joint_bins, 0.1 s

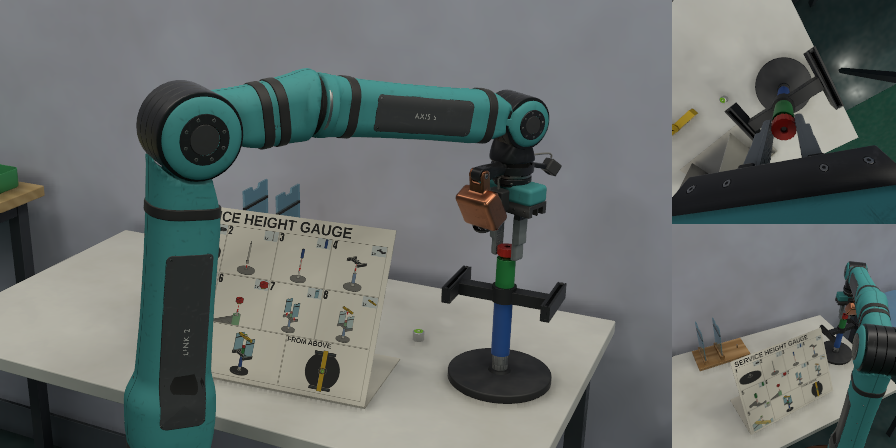R joints 39 0 99 0 81 165, 526 -379 243, 0 0 -100, -40 -91 0, 30. Camera -1015 -724 840, 87 37 -34, 39 -92 0

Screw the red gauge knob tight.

128 128 129 128 127 128 114
